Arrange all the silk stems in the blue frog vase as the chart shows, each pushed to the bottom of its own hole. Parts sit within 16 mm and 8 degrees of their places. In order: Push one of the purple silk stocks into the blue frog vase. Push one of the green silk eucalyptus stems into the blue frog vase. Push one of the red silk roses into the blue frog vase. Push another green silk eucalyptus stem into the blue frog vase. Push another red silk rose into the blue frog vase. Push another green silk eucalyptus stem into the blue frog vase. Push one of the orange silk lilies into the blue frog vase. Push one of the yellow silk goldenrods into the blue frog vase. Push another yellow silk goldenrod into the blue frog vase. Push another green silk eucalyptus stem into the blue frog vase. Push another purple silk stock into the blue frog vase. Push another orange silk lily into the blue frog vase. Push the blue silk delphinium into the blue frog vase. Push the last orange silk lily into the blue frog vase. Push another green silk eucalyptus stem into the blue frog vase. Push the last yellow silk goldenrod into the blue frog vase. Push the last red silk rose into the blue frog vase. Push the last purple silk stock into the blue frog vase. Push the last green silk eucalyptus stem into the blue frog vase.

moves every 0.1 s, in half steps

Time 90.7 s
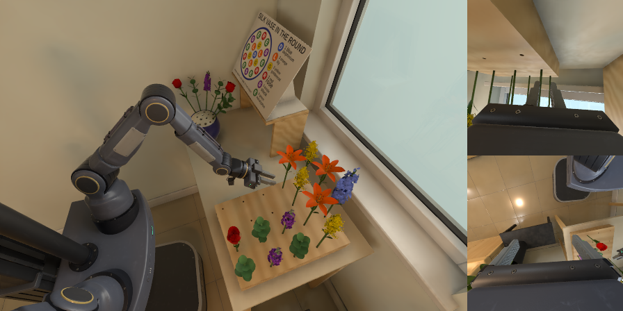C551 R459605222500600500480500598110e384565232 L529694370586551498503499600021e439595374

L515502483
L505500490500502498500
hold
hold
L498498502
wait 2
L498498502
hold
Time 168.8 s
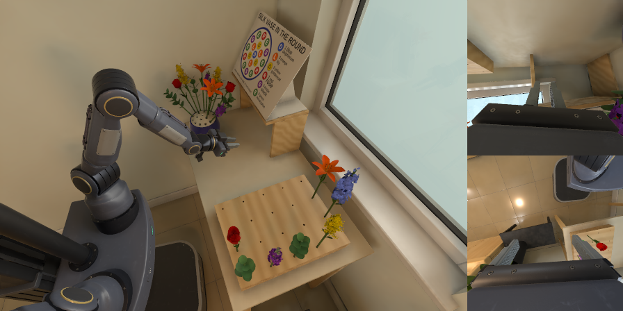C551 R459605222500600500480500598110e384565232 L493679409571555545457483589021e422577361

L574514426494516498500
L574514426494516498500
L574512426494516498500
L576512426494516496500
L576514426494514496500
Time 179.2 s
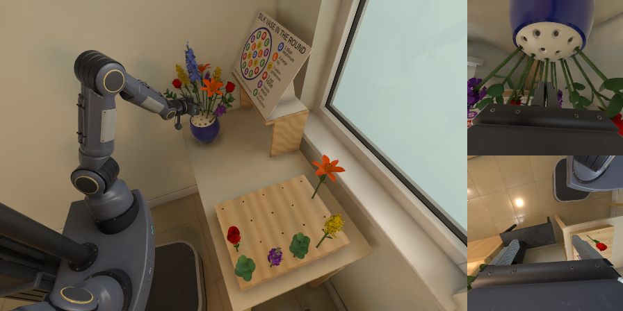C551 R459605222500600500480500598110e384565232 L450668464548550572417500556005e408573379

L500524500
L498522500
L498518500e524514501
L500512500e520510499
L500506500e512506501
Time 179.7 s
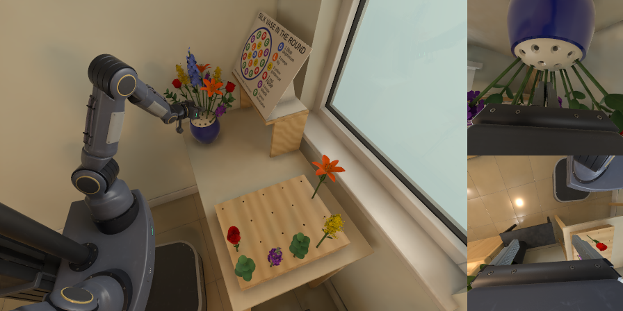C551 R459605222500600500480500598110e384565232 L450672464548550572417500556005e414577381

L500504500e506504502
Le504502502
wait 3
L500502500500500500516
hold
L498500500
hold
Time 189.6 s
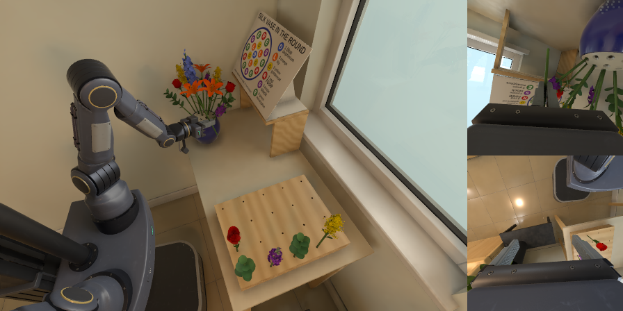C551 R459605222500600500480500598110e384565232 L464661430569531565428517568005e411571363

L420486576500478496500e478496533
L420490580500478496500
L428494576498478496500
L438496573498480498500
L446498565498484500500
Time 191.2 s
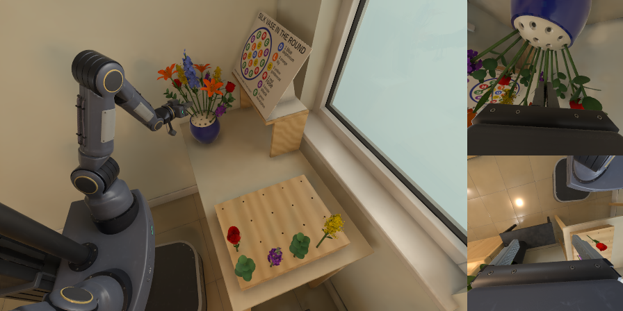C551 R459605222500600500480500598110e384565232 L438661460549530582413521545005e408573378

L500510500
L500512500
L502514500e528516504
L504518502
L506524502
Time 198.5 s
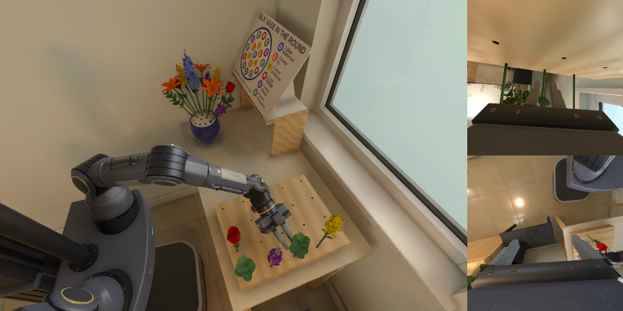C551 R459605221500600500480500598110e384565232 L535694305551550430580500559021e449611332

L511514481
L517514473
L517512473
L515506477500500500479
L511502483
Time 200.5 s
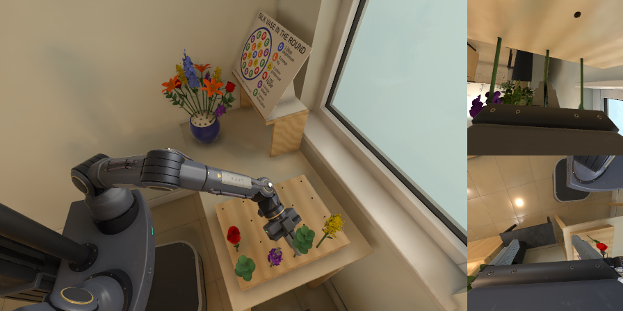C551 R459605221500600500480500598110e384565232 L540685298551550430580500559005e448610328

L493462512500498498500
L485476527500496498500
L473480549502492494500
L462482566504488492500
L453482584505486490500e473452521
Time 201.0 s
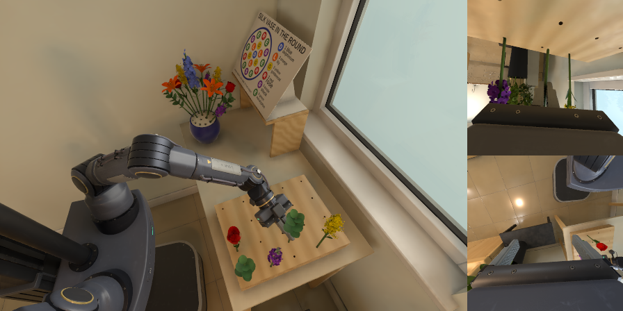C551 R459605221500600500480500598110e384565232 L534679310559549436575495565005e443600331

L449486595505484490500e473456523
L449488595507482490500e475460525
L449488597507480490500e475462525
L447490597507480490500e477468523
L447492597509480490500e481474523
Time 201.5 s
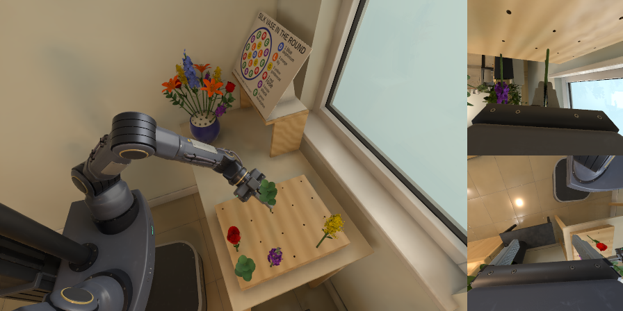C551 R459605221500600500480500598110e384565232 L520676336574546451562484577005e436589337

L446490601509478488500e481476521
L445490599509476490500e483480519
L443492599509474490500e485482519
L443492599511472491500e487484519
L445494597510472493500e489488515
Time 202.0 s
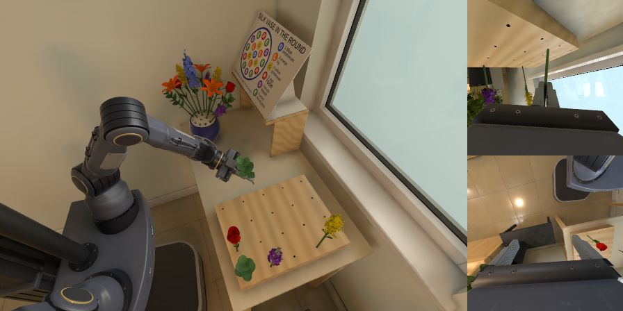C551 R459605222500600500480500598110e384565232 L505674363587542474540472587005e431583343

L442492601510470493500e493492514
L441492599510468493500e495494514
L441492597512466495500e497496512
L439492597512464495500e499498510
L441492595512464495500e503502510
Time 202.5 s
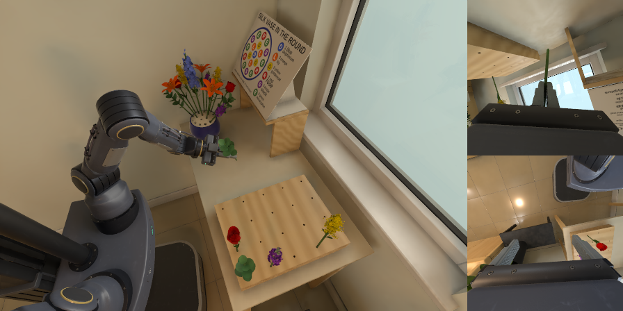C551 R459605222500600500480500598110e384565232 L489672390592538507509461591005e429582347

L441492593510464497500e506504508
L443490589510464497500e508506508
L443490589510464497500e510508509
L443490587510464499500e510510507
L443490589510464501500e510510507
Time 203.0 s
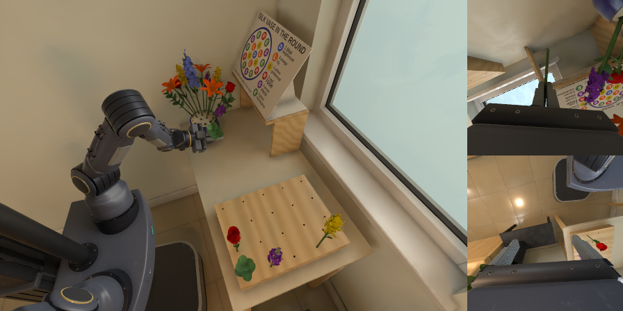C551 R459605222500600500480500598110e384565232 L474669415585534541478452585005e431583350

L445488587510464501500e512510509
L447488583508466500500e511510511
L450488577506468500500e509510511
L458490566506474500500
L467490552504478500500
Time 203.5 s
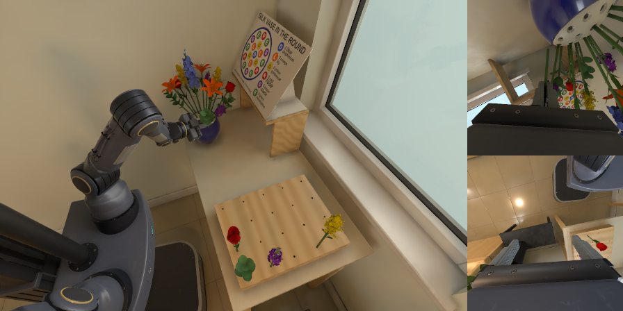C551 R459605222500600500480500598110e384565232 L462667435570531565456447572005e434586353

L478492537502484500500
L487494521502492500500
L493498510502496500500
hold
hold
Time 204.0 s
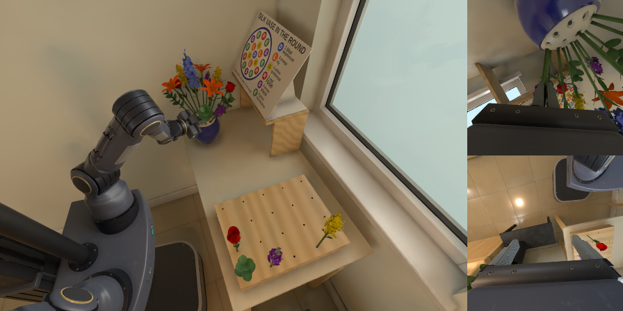C551 R459605222500600500480500598110e384565232 L459666440565530570452446569005e435586353

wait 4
L498500498
hold
hold
hold
L496502502
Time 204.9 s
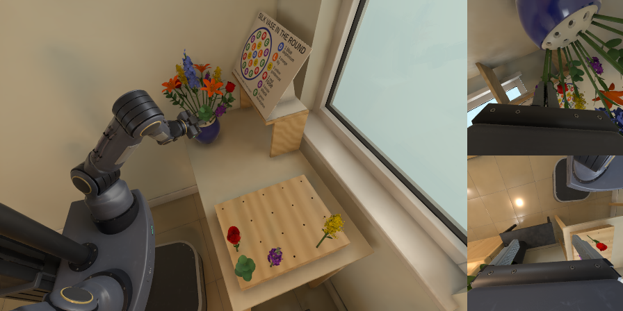C551 R459605222500600500480500598110e384565232 L459666439565530569452446569005e435586353

L496504504
L496508506
L496508508
L496510508
L494512508
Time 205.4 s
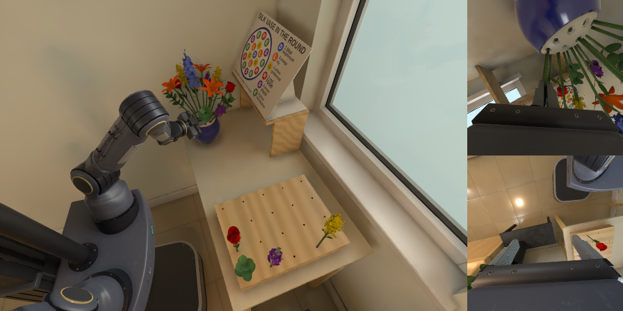C551 R459605222500600500480500598110e384565232 L459669441565530569452446569005e437589356

L493514510
L493520514
L493522516
L493524516
L493520514
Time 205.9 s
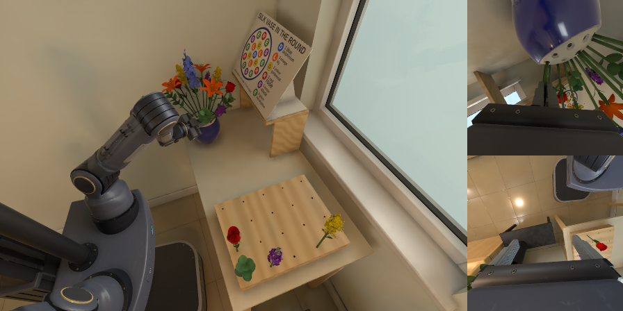C551 R459605222500600500480500598110e384565232 L457675445565530569452446569005e441594362

L493518512
L493514510
L496510506
L498506504
hold
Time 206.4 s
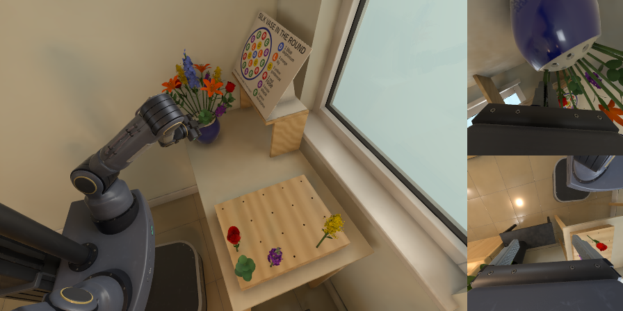C551 R459605221500600500480500598110e384565232 L457677447565530570452445569005e443598366

hold
hold
L498502502498500500516
L498500502
hold
hold
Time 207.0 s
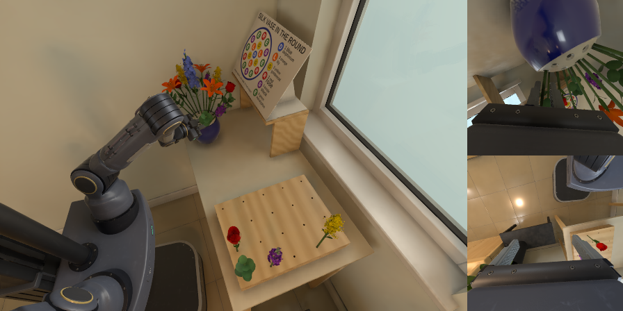C551 R459605222500600500480500598110e384565232 L457678447565530569452446569021e443598366

hold
L496498498
L490498493e502506496
L483498487
L473498477500502500500
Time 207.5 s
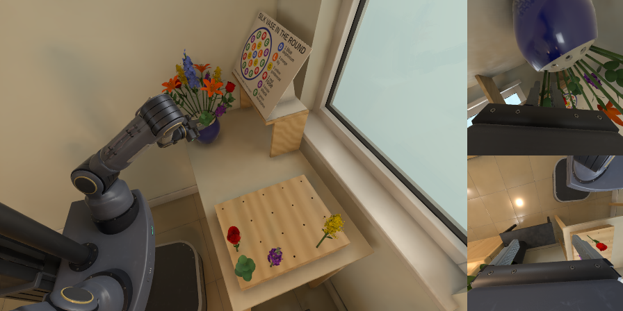C551 R459605222500600500480500598110e384565232 L454678445565531569452446569021e443598365

L468500464
L479506447496506500500
L494514428490514499500
L511518410486518501500e498492472
L527520399484520503500e497490452
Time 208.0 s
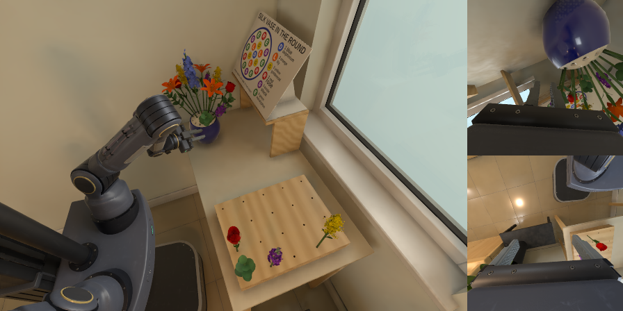C551 R459605222500600500480500598110e384565232 L453681426572536559460451578021e442596362

L540518398486522503500
L546518398484524501500
L549516405484522501500
L555512407486522501500e481480445
L559510407486522501500e479480443
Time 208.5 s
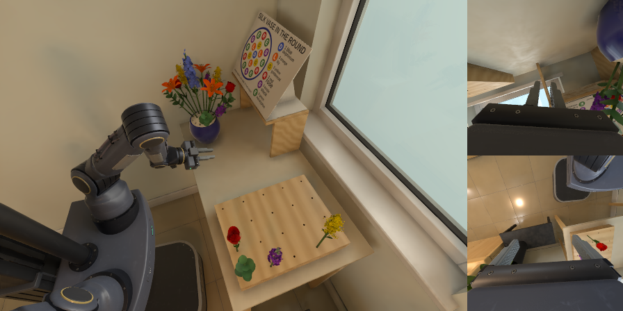C551 R459605222500600500480500598110e384565232 L467685399582544537479463590021e439591347

L561508409486522503500e477480451
L563506413488520503500e476480461
L567506413488520501500e478484467
L567506417488518501500e481488473
L571504416488520501500e483490477
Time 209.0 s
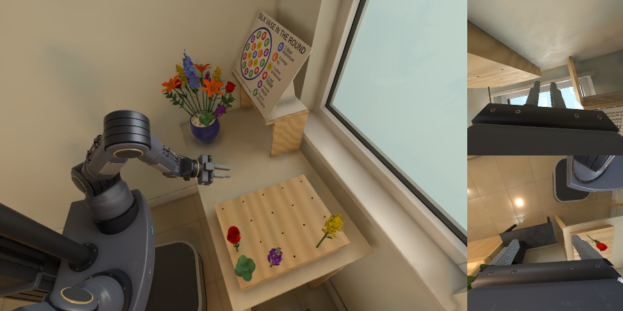C551 R459605222500600500480500598110e384565232 L485687375585549517496473596021e433587336

L571504418488518501500e489494483
L572504420488518501500e495498488
L572502424490518503500e500502492
L572502426490516503500
L574504426490516501500
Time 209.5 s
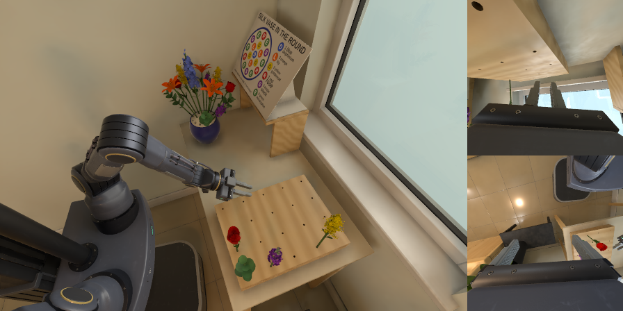C551 R459605222500600500480500598110e384565232 L506689354586552498513483598021e432587333

L576506428490516501500
L578504428490514501500
L576504430490514501500
L576506428490514499500e526530503
L576508430492512500500e530536502
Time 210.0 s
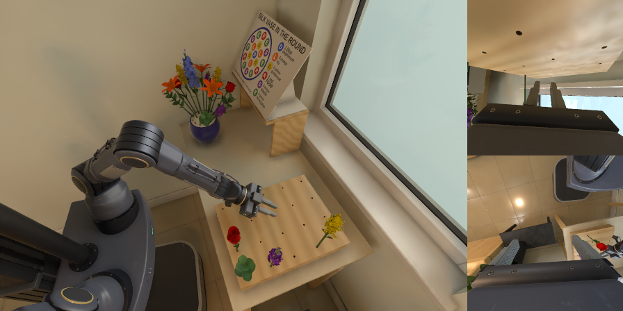C551 R459605222500600500480500598110e384565232 L528691333584552482526492596021e438593334

L574508430492512502500e532536506
L574506432492512502500
L570506436492510500500
L561506443494508500500
L549504453496506500500
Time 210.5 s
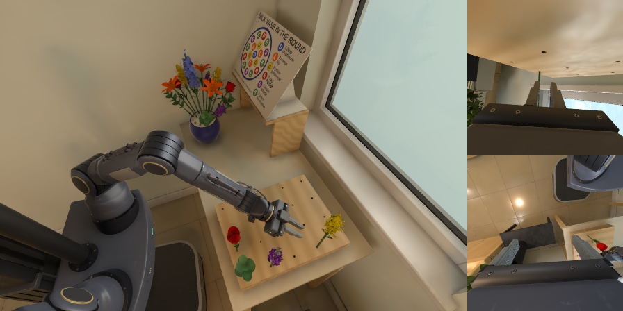C551 R459605221500600500480500598110e384565232 L547693315581551471534498594021e447604336

L538502464496504498500
L525500475496504498500
L513502487
L504498494
hold
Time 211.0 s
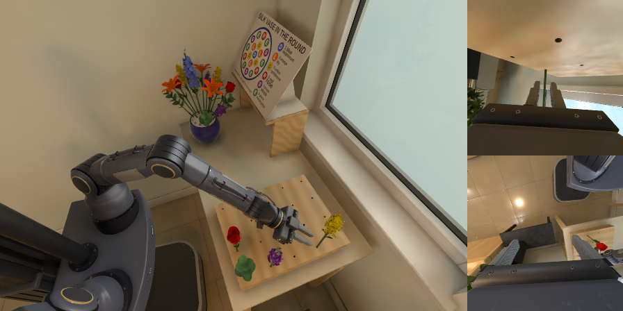C551 R459605221500600500480500598110e384565233 L553694310581550469536500593021e450609338

hold
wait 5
L502504500
L510508499
L522512493
L531514490
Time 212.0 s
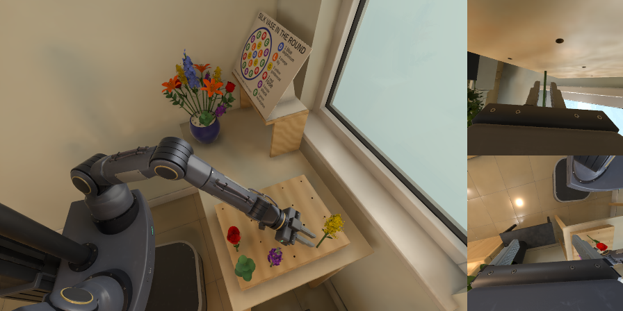C551 R459605221500600500480500598110e384565232 L555696309581550469536500593021e452613338

L531512488
L526506491500500500479
L518500493
L510498497
hold
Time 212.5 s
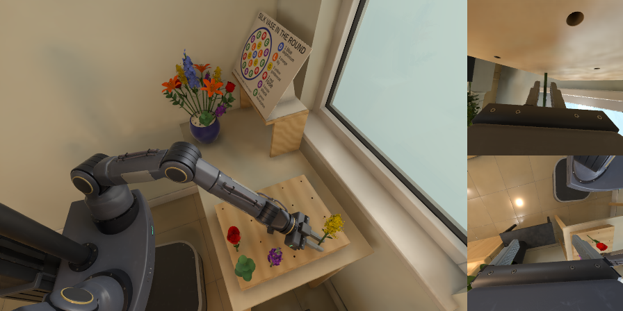C551 R459605221500600500480500598110e384565233 L562698307581550469537500593020e455620341

L500498502
hold
hold
hold
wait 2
L498496502
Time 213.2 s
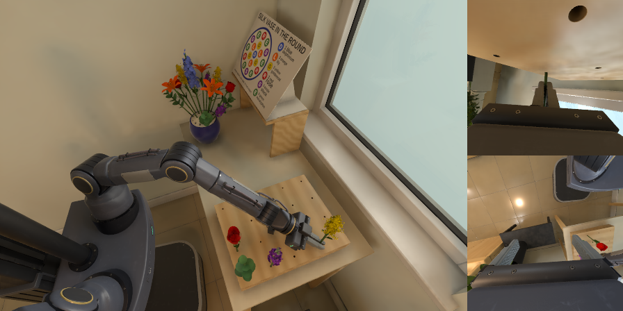C551 R459605221500600500480500598110e384565232 L562698306581550468537500593005e455620342

L498488502
L498476502
L498454502
L498440502
L498436502
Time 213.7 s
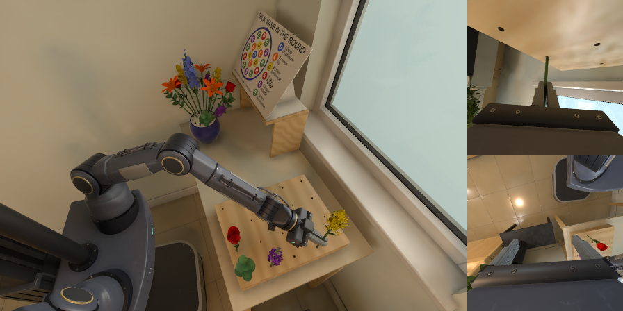C551 R459605221500600500480500598110e384565233 L562688307581550469536500593005e453615344

L496442504
L489458511500498500500
L479466521502494500500
L464470538504490502500
L449470557504486502500
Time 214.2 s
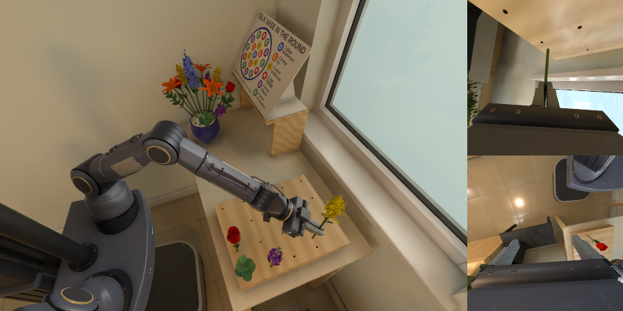C551 R459605221500600500480500598110e384565233 L557678313582551474531498595005e448603344

L436472571506482502500
L430474578506480500500
L427476582506480500500e444448453
L425478584506480500500e444454461
L424478578506480500500e448462467
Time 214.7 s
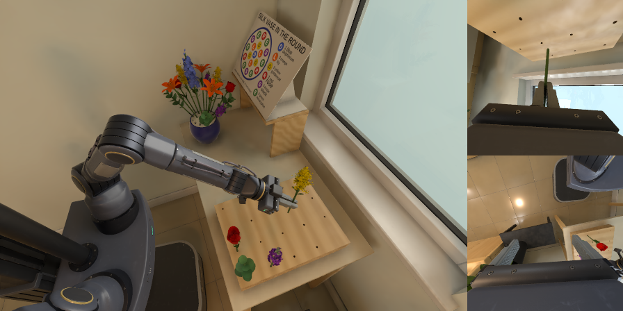C551 R459605221500600500480500598110e384565232 L538671334585553491514494599005e433588333

L422480578506482500500e449464473
L422480578506482500500e453468477
L422480578506482500500e455472482
L420480576504482498500
L420482576504482498500
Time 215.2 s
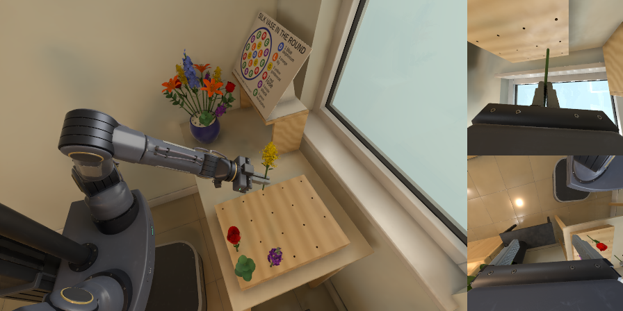C551 R459605221500600500480500598110e384565232 L517666355585552508497489599005e420579328

L418480576506482498500
L420480572506482496500
L418480574504482496500
L418480574504482496500
L420480572504484496500e466484502
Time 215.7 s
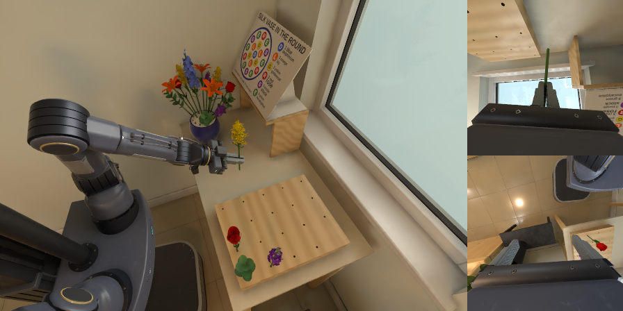C551 R459605222500600500480500598110e384565232 L495660375584549524481485597005e408572328

L416480574504482496500
L418480572504482496500
L416480574504482494500
L418482574504482494500
L418484574506482494500
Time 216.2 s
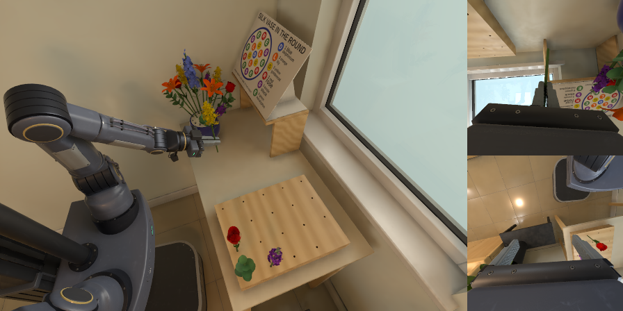C551 R459605222500600500480500598110e384565232 L473655394581544539465483592005e399567333

L420484576506480492500e485492521
L420484578504480492500e487492527
L424486580504480492500
L425488582504478492500
L427494588506476492500
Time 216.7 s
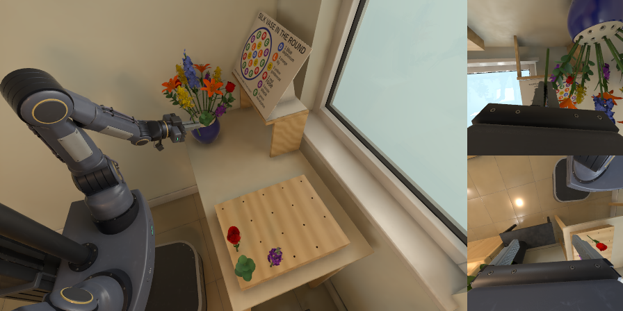C551 R459605222500600500480500598110e384565232 L452652416575536556447483583005e395565342

L435498593506476492500
L453506596504476492500
L469512596505476490500e539514586
L487520591504478492500e560528577
L506526582502482494500e575538558
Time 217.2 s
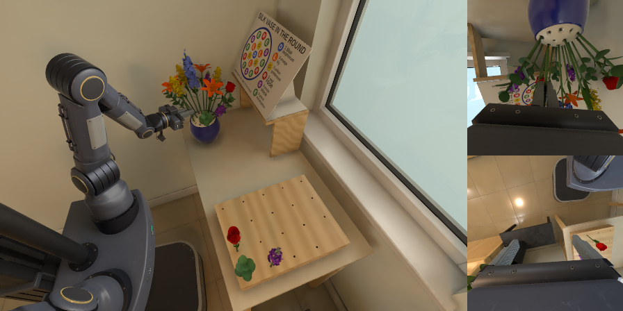C551 R459605222500600500480500598110e384565232 L444655441564528572429484569005e404568363

L517526565500488496500
L518522545500492496500
L514516529
L509510517500496498500
L502504508500498500500
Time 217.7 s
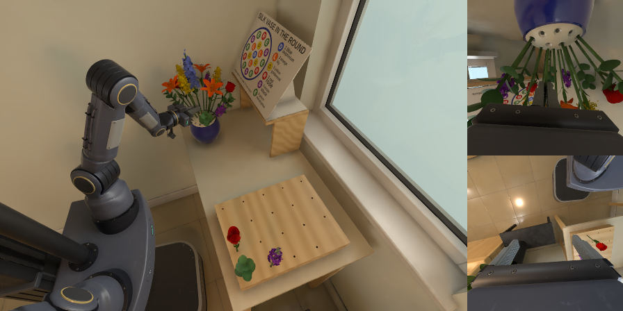C551 R459605222500600500480500598110e384565232 L448660451560526576425486565005e418576370

L498500502
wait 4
L498498498
hold
L498498498
hold
hold
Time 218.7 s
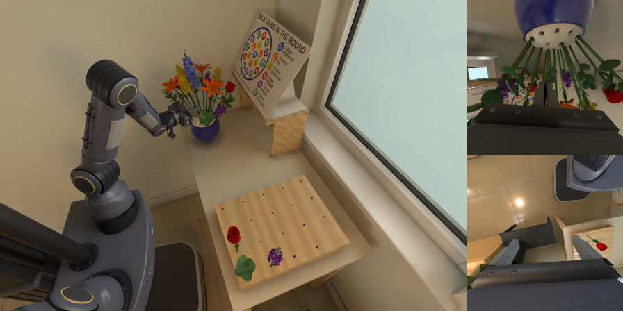C551 R459605222500600500480500598110e384565232 L448660451560526575425485565005e418576370

L500502500
L500504502
L500508504
L498510502
L500512502
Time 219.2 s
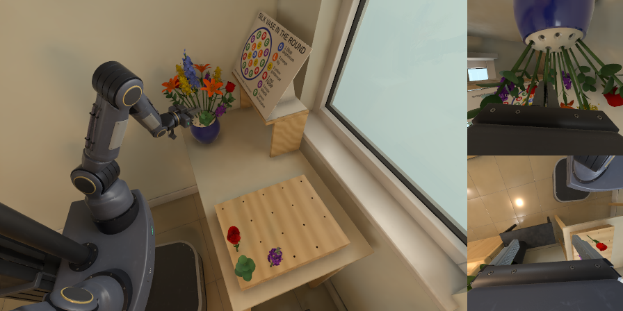C551 R459605222500600500480500598110e384565232 L448662452560526575425485565005e420578371

L500514504
L500518506
L500522506
L500524508
L500526508
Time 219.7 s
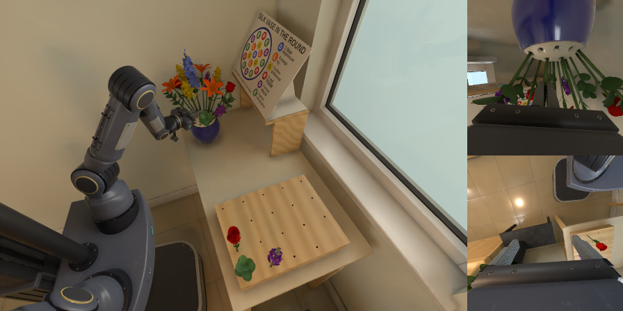C551 R459605222500600500480500598110e384565232 L449668454560526576425485565005e426583375

L500524508
L498522506
L498516504
L498510502
L498506502
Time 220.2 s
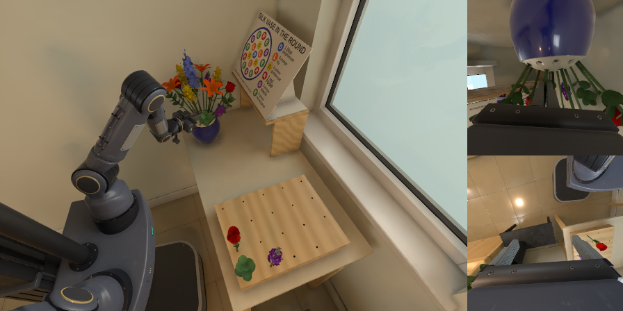C551 R459605222500600500480500598110e384565232 L449673455560526575425485565005e431588379

hold
hold
L500504502
hold
hold
L498502502500500500516
L498502500
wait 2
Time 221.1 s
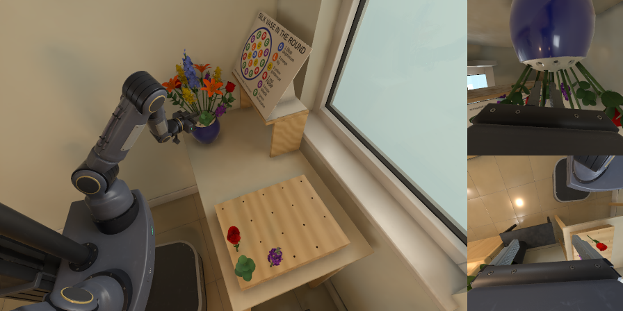C551 R459605222500600500480500598110e384565232 L449673455560526576425485565021e431589379

L498498500
Le504502494
L492498492
L485500483
L476502471
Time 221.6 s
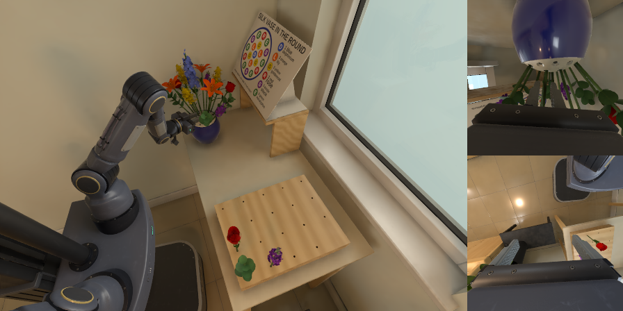C551 R459605222500600500480500598110e384565232 L447673453560526576425485565021e431589378

L474504457500502500500
L485512439498510502500
L502522424496516506500
L519528413494522508500e517508477
L531528406492526508500e522508471
